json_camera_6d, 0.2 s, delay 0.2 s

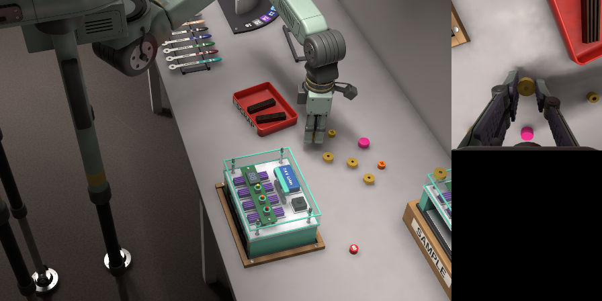R 207 -45 1535, 0 69 73, 2 -73 69, 23. Base. Camera 1135, 0 -68 -73
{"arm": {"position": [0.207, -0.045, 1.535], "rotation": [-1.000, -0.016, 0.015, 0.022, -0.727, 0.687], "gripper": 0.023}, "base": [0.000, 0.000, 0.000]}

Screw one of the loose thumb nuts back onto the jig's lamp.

{"arm": {"position": [0.167, -0.075, 1.458], "rotation": [-0.985, 0.121, -0.121, -0.171, -0.717, 0.676], "gripper": 0.014}, "base": [0.000, 0.000, 0.000]}
